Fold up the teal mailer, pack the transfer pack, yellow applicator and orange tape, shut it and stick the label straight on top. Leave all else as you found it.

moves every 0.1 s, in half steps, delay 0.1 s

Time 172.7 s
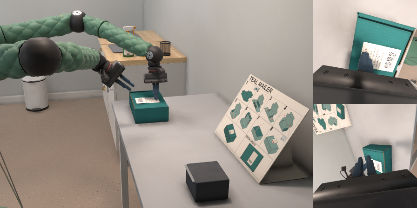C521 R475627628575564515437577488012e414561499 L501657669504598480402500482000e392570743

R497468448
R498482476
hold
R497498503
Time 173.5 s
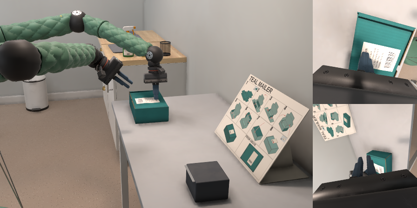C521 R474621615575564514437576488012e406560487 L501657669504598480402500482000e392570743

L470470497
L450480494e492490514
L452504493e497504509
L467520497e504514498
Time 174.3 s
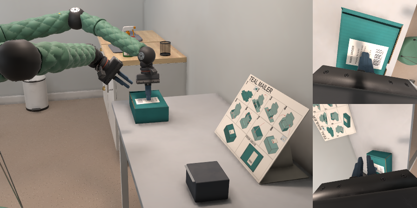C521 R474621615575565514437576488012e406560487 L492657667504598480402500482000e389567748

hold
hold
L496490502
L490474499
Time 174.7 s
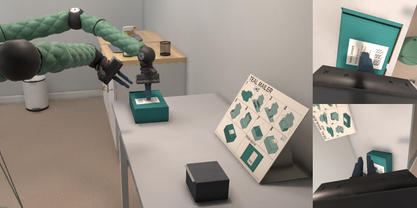C521 R474621616575565514437576488012e406560487 L492657667504598480402500482000e389567748

L472468495
L452478493e490486510
L450502494
L466520495
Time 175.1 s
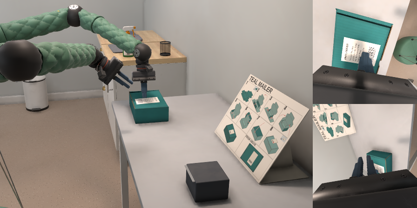C521 R474621616575564514437576488012e406560487 L485653666504598480402500482000e386563751

L483528498
L494524503
L497512503
L497510503
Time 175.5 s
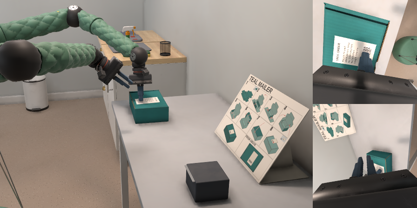C521 R474621615575565514437576488012e406560487 L482657665504598480402500482000e385565753

hold
hold
R499498501500500500540 L497490503499494501540
R499498501500500500540 L496468507499484501540e503492494
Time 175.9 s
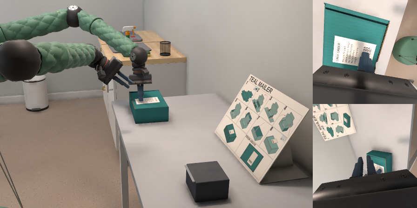C521 R474621615575564514437576488012e406560487 L482657665504598480402500481000e385565753

R496496502499500499540 L491430519497468503540e487466507
R493492502499500499540 L481402537496452504540e471446522
R493492502500500500532 L471412560496442504540e459452538
L467434579495436506534e452460545
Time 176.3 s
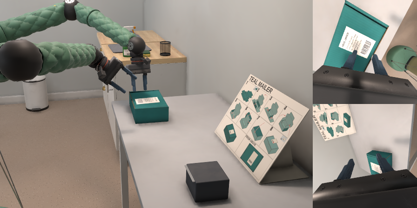C521 R474621616575564514437577488076e406560487 L480643671507597479411497455056e380556757

L469452589493434507500e449468548
R500500503 L467462590493432507500e448470547
L467468587495432506500e449474543
L466466586495434506500e449476540
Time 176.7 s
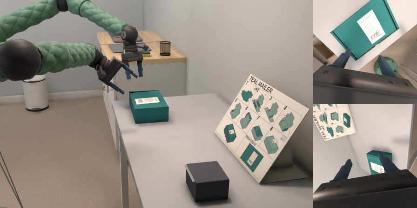C521 R474621616575565514437576488080e406560487 L473634689513597480443491418080e367545769

L463464589495434506500e446478540
L462462596495434506500e444502551
L462462602495436506500e441512554
L462466599495444506500e446520551
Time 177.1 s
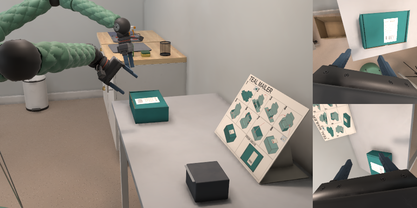C521 R474621616575565514437576488080e406560487 L466626709519597484489485402080e352540780

L470468579496460504500e459530544
L479480552497478503500
L489490526
hold
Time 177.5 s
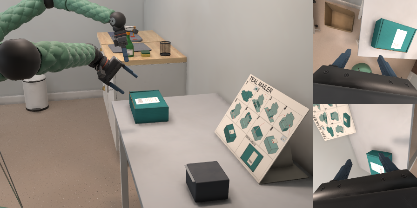C521 R474621616575565514437576488080e406560487 L461621724520597486515482403080e340543790

hold
hold
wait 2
L497498497
hold
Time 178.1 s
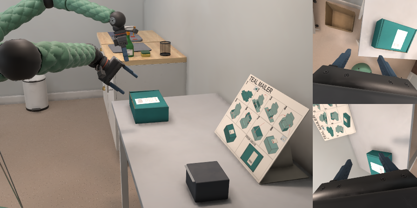C521 R474621616575565514437576488080e406560487 L461621724520597486515483403080e339543791

hold
hold
L497496500
hold
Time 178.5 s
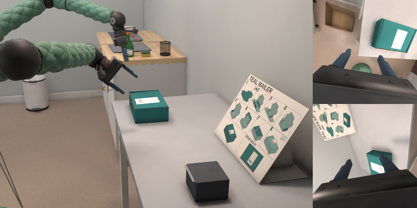C521 R474621616575565514437576488080e406560487 L461621724520597486514483403080e339543791

hold
hold
hold
hold
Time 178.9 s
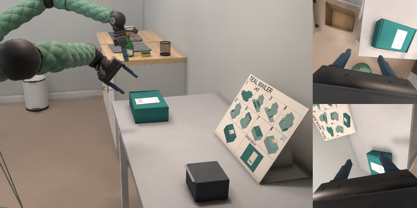C521 R474621616575565514437576488080e406560487 L461621724520597486514483403080e339543791

hold
hold
hold
hold
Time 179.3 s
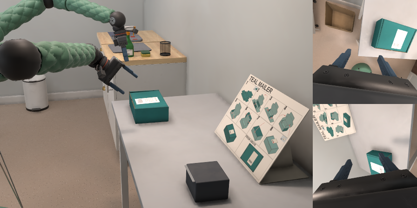C521 R474621616575565514437576488080e406560487 L461621724520597486514483403080e339543791

done
